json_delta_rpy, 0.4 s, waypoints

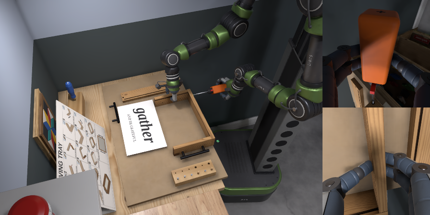R 500 6 914, 6 -19 -98, 27 -94 20, 9, tips 0 -12 143, 12 14 146, -12 14 146. L 232 -66 888, 35 -64 -68, -15 68 -72, 36, tips 0 27 145, 12 -25 145, -12 -25 145. Base. Camera 538 940 1951, 1 -64 -77, -100 1 -3

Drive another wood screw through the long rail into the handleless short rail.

{"right": {"position": {"x": -1.8, "y": -0.9, "z": -7.7}, "rotation": {"roll": 0.0, "pitch": 0.6, "yaw": 0.0}, "grip": 0.00, "thumb": {"thumb_x": 0.0, "thumb_y": 32.2, "thumb_z": -21.3}, "index": {"index_x": 0.0, "index_y": -29.5, "index_z": -15.5}, "middle": {"middle_x": 0.0, "middle_y": -29.6, "middle_z": -14.7}}, "left": {"position": {"x": -0.7, "y": -0.3, "z": -0.1}, "rotation": {"roll": 0.0, "pitch": -0.2, "yaw": 0.2}, "grip": 0.17, "thumb": {"thumb_x": 0.0, "thumb_y": -37.8, "thumb_z": -18.0}, "index": {"index_x": 0.0, "index_y": 28.2, "index_z": -10.3}, "middle": {"middle_x": 0.0, "middle_y": 28.1, "middle_z": -11.1}}}
